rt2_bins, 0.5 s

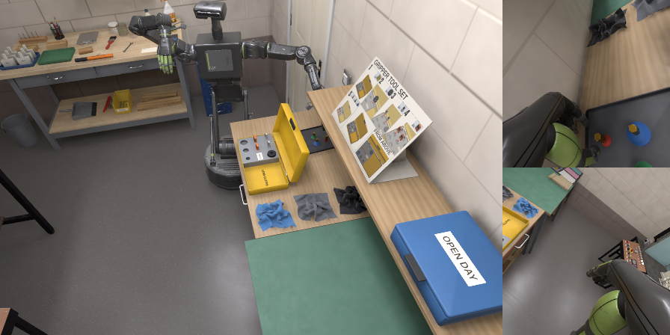R 406 -212 505, 0 0 -100, 100 0 0, 96, tips 15 -12 123, 21 106 124, 4 106 125, -13 107 122, -28 104 102. L 498 641 80, 0 0 -100, -79 -61 0, 19, tips 15 -23 124, 15 -71 125, 7 -43 74, -10 -40 66, -22 -39 59. Base. Camera 2005 266 1397, -68 -4 -73, 0 100 -6

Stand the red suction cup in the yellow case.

0 128 128 128 128 128 128 0 128 128 128 128 128 128 128 128 128 128 128 128 128 128 128 129 129 124 128 128 128 205 128 128 128 128 128 128 128 128 128 128 128 128 128 128 128 128 128 128
